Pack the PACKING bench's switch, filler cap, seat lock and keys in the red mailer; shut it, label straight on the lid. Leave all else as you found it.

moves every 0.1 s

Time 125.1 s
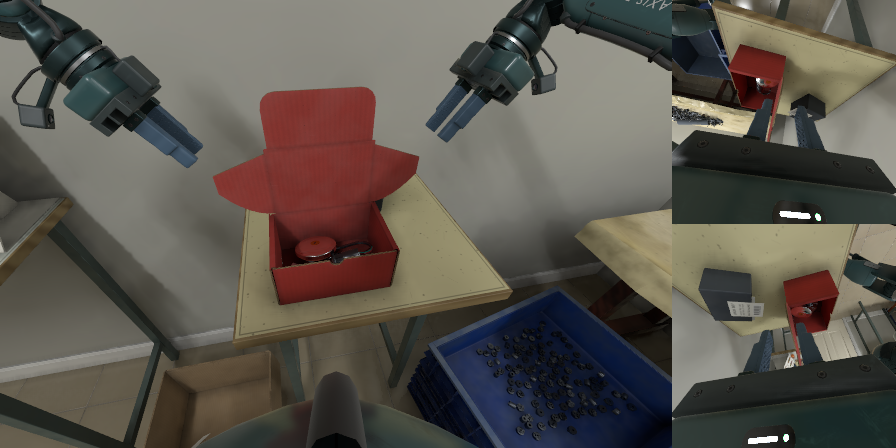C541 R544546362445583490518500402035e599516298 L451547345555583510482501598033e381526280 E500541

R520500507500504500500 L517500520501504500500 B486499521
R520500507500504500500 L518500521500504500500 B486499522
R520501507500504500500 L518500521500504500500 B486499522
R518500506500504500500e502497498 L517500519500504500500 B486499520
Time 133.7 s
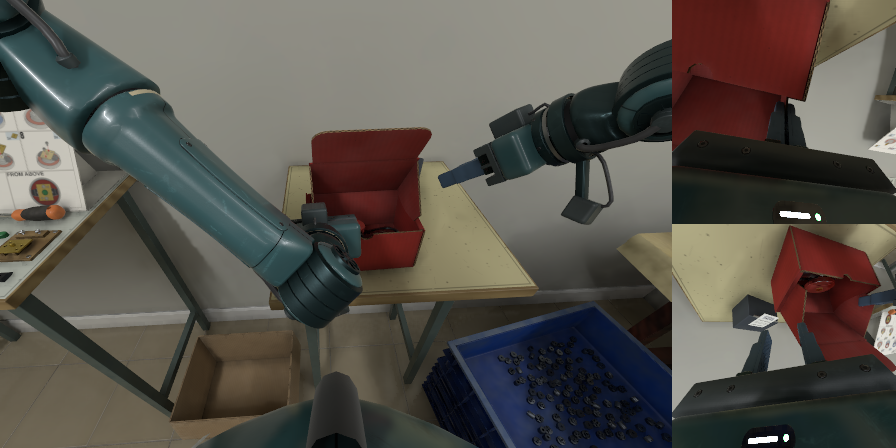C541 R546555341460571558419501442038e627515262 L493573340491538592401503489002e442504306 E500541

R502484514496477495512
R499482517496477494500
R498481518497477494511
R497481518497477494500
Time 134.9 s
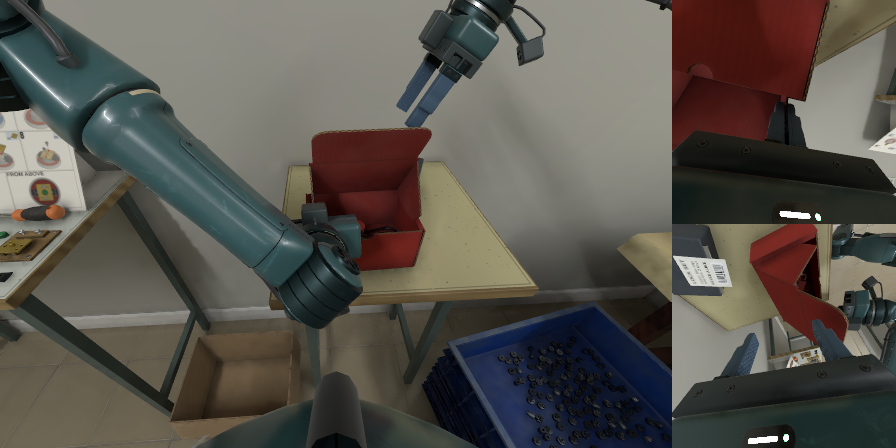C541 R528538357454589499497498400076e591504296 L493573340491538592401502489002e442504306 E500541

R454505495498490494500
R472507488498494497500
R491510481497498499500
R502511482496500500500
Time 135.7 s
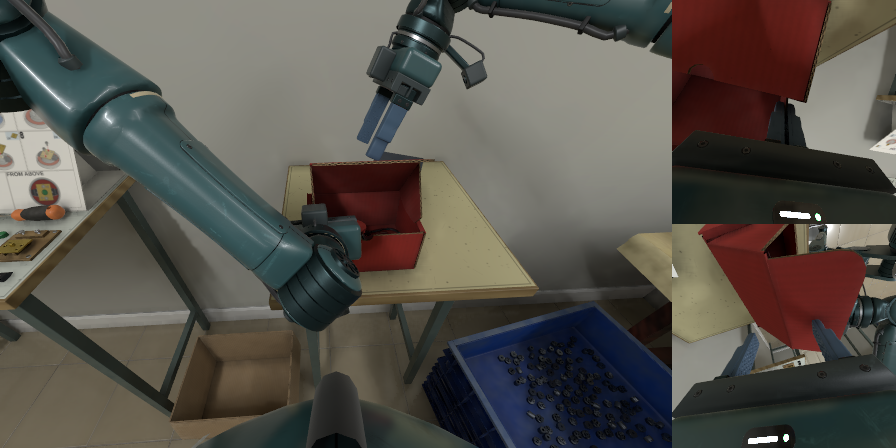C541 R513547347460590481508483402075e584507301 L493573340492537592401503490002e442504306 E500541

R501520495490499499500
R501518498493500499500e496507505
R501516500497500499495
R501514500501500499500
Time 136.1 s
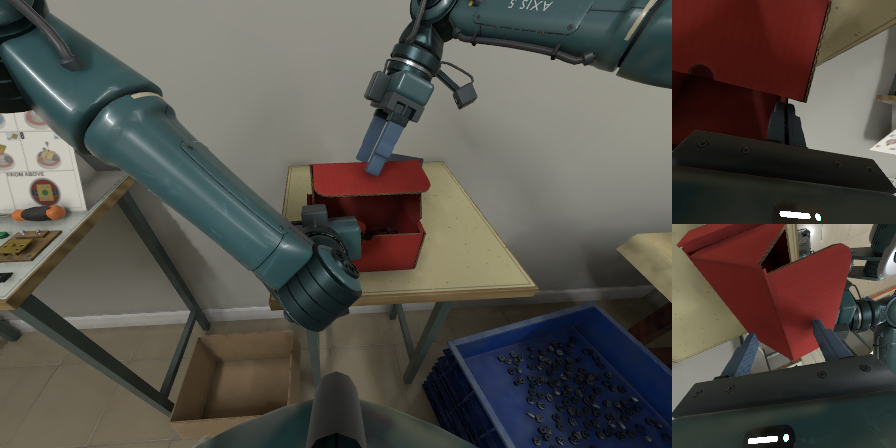C541 R513554346461588472508472404074e582510304 L493573340492538592401503490002e442504306 E500541

R501512501504500500491
R501509502507500500500
R501507503508500500500 L500500500500500500513
R501505502
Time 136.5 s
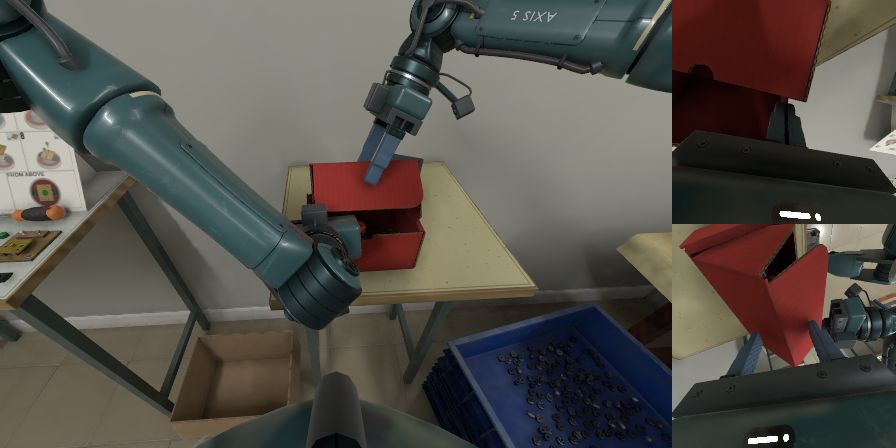C541 R513557346461589478508480402065e585510303 L493573340492538592401503490005e442504306 E500541

R501504502502500500500
L500500501500499500500
L500499499
L501497491497500500500
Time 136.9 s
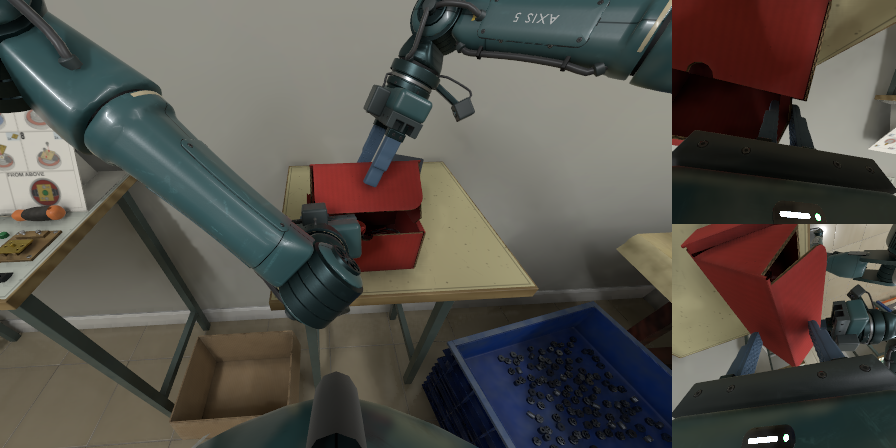C541 R513558346461590479509481402065e585511302 L493573340491538592401503489015e442504306 E500541

L502494483494500499500
L502492479489500499500
L501492480486501499500
L495491488488508500500
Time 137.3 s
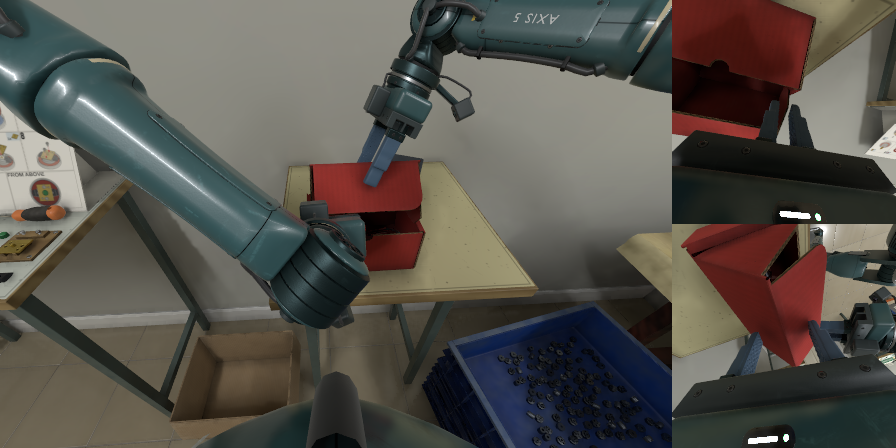C541 R513558346461590479509481402065e585511303 L494569332492551586401502490015e437501304 E500541

R501502501502500500494 L489491497491514502500
R501505501508500500500 L485491500492517502500e447493480
R501507502514501501492 L485491500492518502500e445496476
R502508501518501501500 L485491499492518502500e445502473
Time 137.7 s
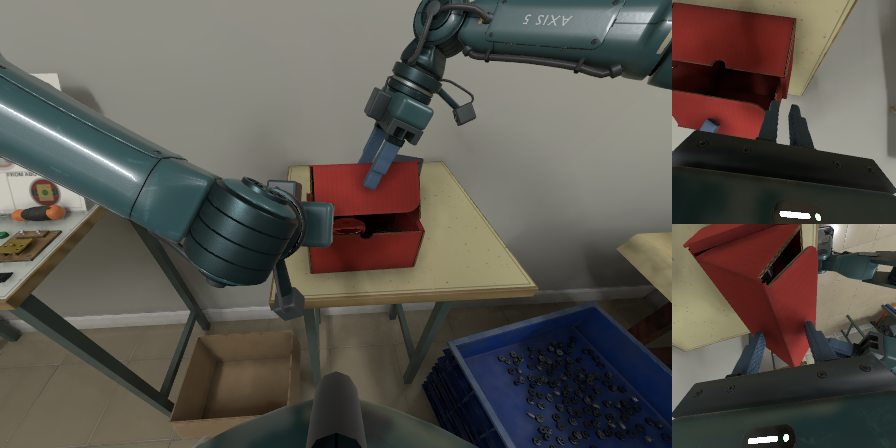C541 R513559346460591488509491401054e589509300 L488565331510561579401499513015e415498296 E500541

R502509501519501501494 L484492500492517502500e449506472
R501510501520500502500 L484492500493517502500e453508471
R501509501518500502500 L486491499494517502500
R501506500512500501500 L491494499496511501500
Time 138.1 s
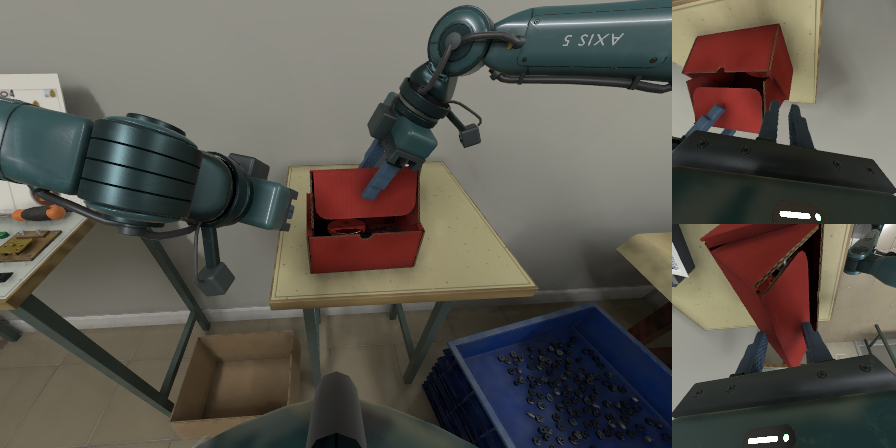C541 R513562346458590513508518402049e597507295 L481561331526569567407499538015e395502284 E500541

hold
hold
hold
R501506499507500500497 L490496497500500500512
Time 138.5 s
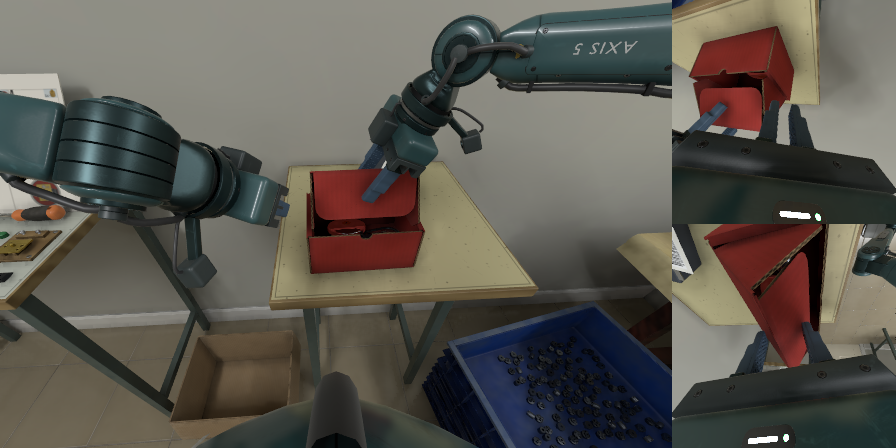C541 R513562346458589516508522403049e598507294 L481561331529570565409499541015e393503283 E500541

R502511496514500501496 L479491493500500500523
R502514494517500501509e510491486 L475489491
R501514494514500501500 L476490491500500501525
R501510495503500500500 L476490492e479510473
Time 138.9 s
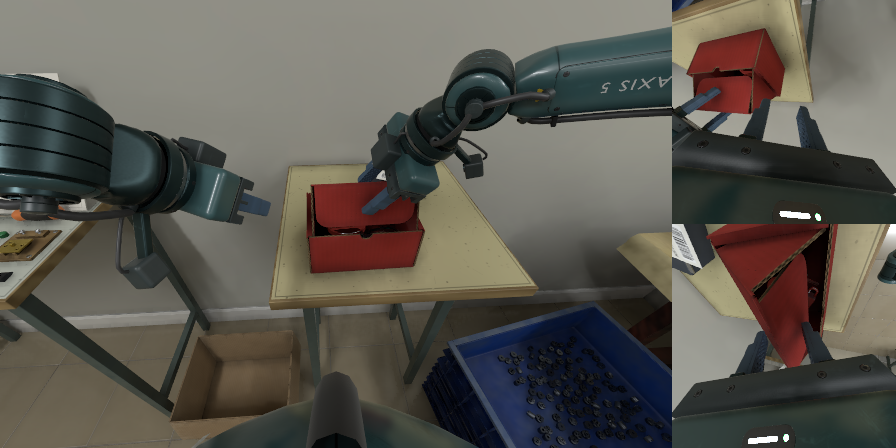C541 R513567344456583535508543410048e602504289 L471556327528570565409499541043e383507273 E500541

R501507495490501499500 L477490493499500500500e481511474
R501505496483501498500 L486494496
R501505497480500498500
R501505497480500498500
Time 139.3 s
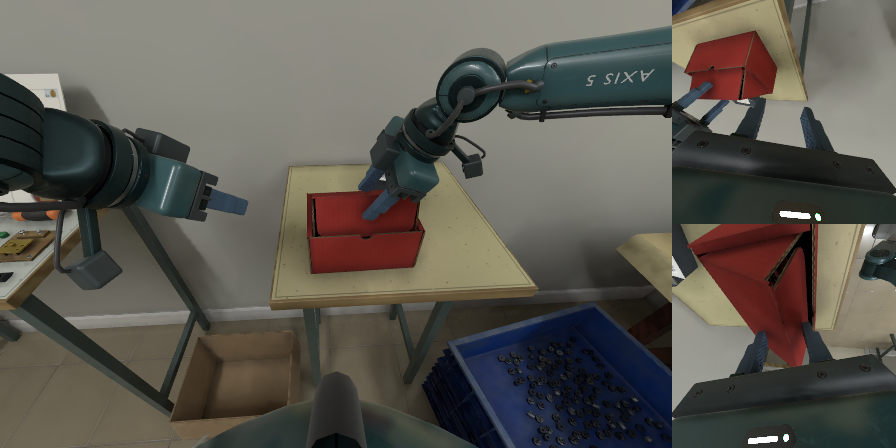C541 R513568342458588523508528404049e600506292 L465554325528571565409499541050e378510266 E500541

R501505497480500498515
R501506494483500499500
R501507491488500499527 L500500500
R502509489494500499500
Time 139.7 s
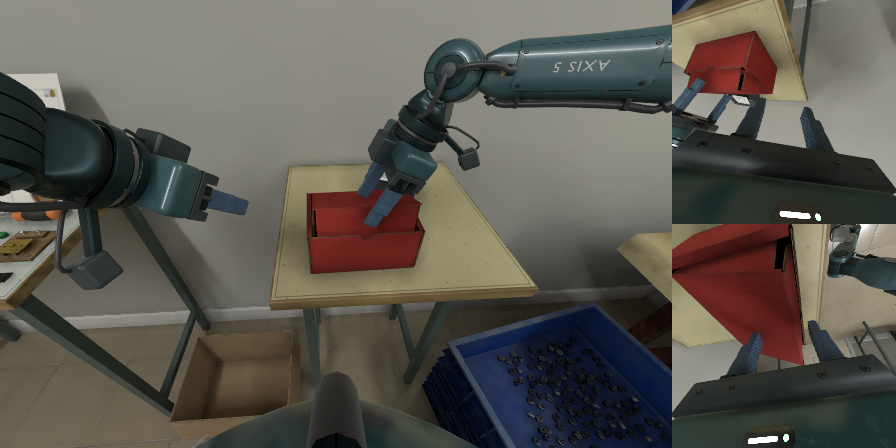C541 R513569339459591499508503400069e597510296 L465554325528571565409499541050e378510266 E500541

R501511489497500500516
R501513491
R501512494
R501510496
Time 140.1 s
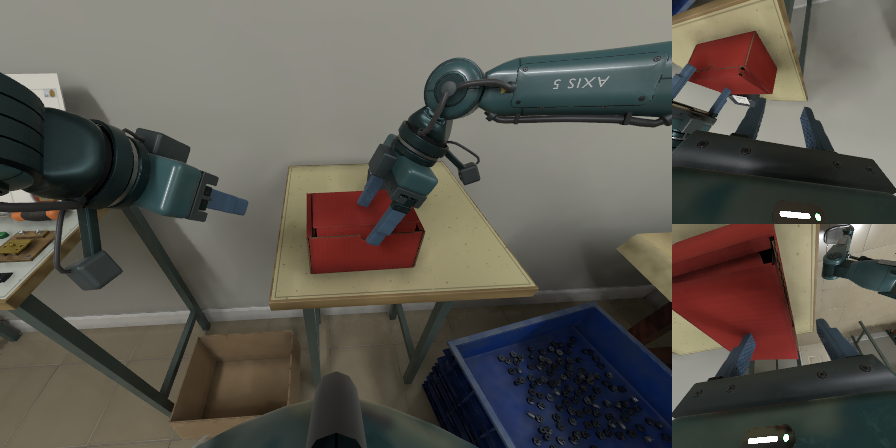C541 R514574336459591497508501400086e598511296 L465554325528571565409499541050e378510265 E500541

R501508497
R501510498
R500512499
R500509500
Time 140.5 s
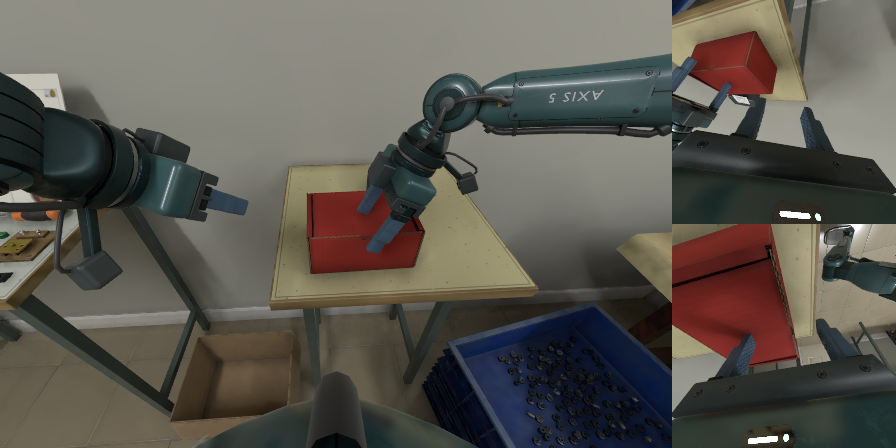C541 R514577335459591497508501400085e599512296 L465554325528571565409499541050e378510266 E500541

hold
hold
hold
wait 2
L500501502
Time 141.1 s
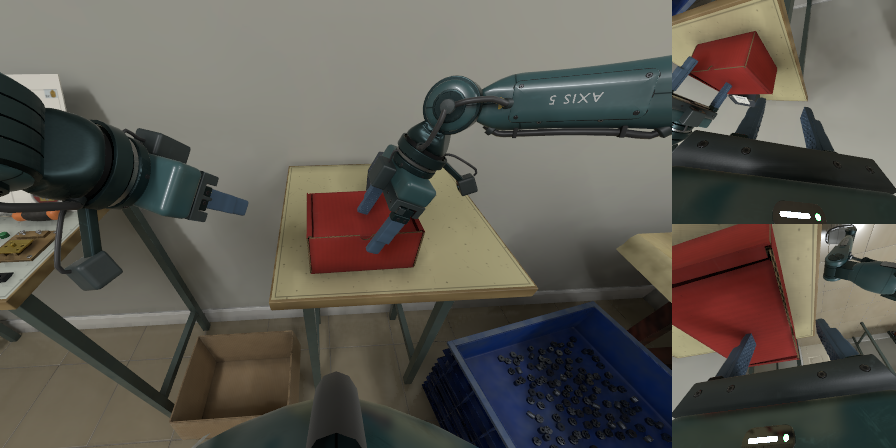C541 R514577335459591498508502400085e599512296 L465554325528571565409499541050e378510266 E500541

hold
hold
hold
R500491500498500499500e497493498
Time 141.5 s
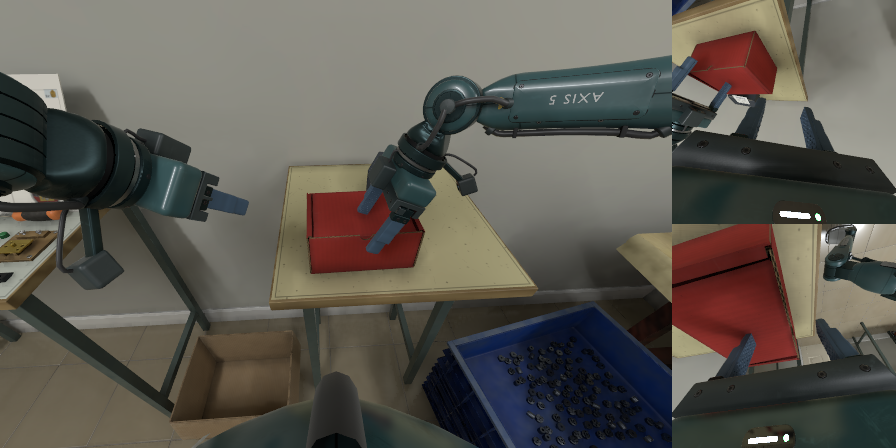C541 R514577335459591498508502400086e599512296 L465554325528571565409499541050e378510266 E500541

R501476502499501498493e496486495
R503465510504505496500e493478493
R506466517508509492482
R509473525512513489500
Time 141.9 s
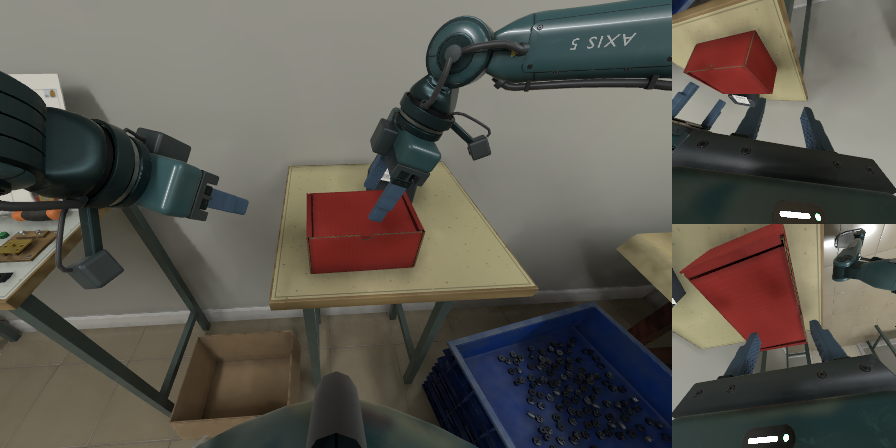C541 R516564340468594509499509400066e596504293 L465554325528571565409499541050e378510266 E500541

R511481532514515487482
R513488538514515487500
R514494542514515487489
R515501544515515487500
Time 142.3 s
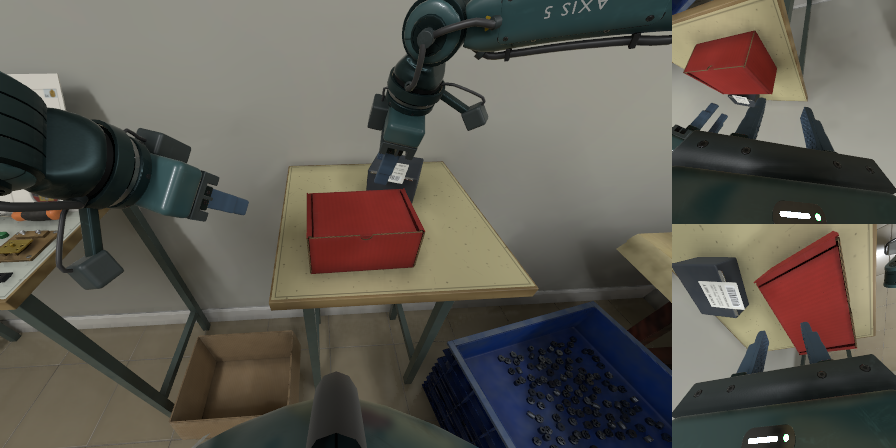C541 R522560357491594533481531407046e587495292 L465554325528571565409499541050e378510266 E500541

R516507545515515487500
R517514544515515487500e471505514
R516519542514515487500e476517520
R513524535510511491500e484524521
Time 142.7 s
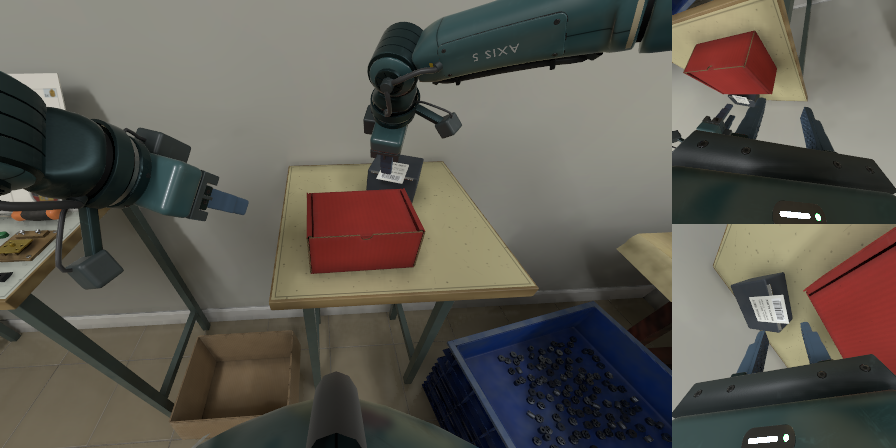C541 R528564373515586550471552419046e575497298 L465554325528571565409499541050e378510266 E500541

R510526526506506495500e493526518
R507518514e499519511
Re501507504
R500500500
